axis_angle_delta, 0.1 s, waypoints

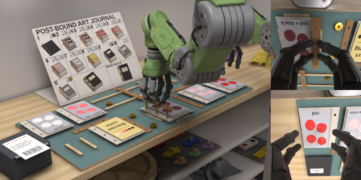R 397 -346 86, 0 0 -100, 0 100 0, 75, tips 18 -46 147, 18 45 147, -18 45 147, -18 -46 147. L 392 46 72, 0 0 -100, 1 100 0, 4, tips 18 8 146, 18 -12 146, -18 -12 147, -18 11 146. Base. Camera -495 939 626, 69 -62 -38, -67 -74 -2

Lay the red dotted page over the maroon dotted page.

right position: 0.0 0.0 0.0; rotation: -0.96 -0.03 0.29 0.3; gripper: 7.5; thumb: 0.0 0.0 0.0; index: 0.0 0.0 0.0; middle: 0.0 0.0 0.0; ring: 0.0 0.0 0.0
left position: 0.0 0.1 -0.6; rotation: -0.17 -0.94 0.29 0.4; gripper: 0.0; thumb: 0.0 -0.8 -0.4; index: 0.0 1.2 -0.6; middle: 0.0 1.4 -0.6; ring: 0.0 -1.4 -0.6
base: 0.0 0.0 0.0
